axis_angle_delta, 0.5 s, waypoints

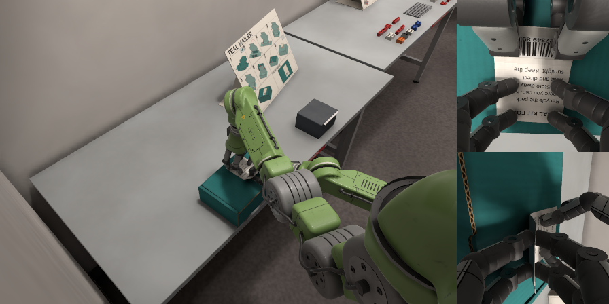R 580 150 99, 71 39 -58, 51 28 81, 0, tips 19 -5 147, 18 7 147, -18 6 146, -18 -6 146. L 640 183 90, 0 1 -100, -48 87 0, 31, tips 19 24 146, 18 -23 146, -18 -24 146, -18 24 146. Base. Camera 0 452 893, 64 -23 -73, -36 -93 -2

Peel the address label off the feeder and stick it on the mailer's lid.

right position: 0.2 0.1 0.8; rotation: -0.39 0.92 -0.04 0.9; gripper: 0.1; thumb: 0.0 -0.3 0.0; index: 0.0 0.3 0.0; middle: 0.0 0.3 0.0; ring: 0.0 -0.4 0.0
left position: -0.2 0.1 -1.7; rotation: -0.74 0.58 0.33 0.2; gripper: 1.9; thumb: -0.1 -0.5 0.0; index: 0.0 0.6 -0.1; middle: 0.0 0.7 -0.1; ring: 0.0 -0.7 -0.1
base: 0.0 0.0 0.0
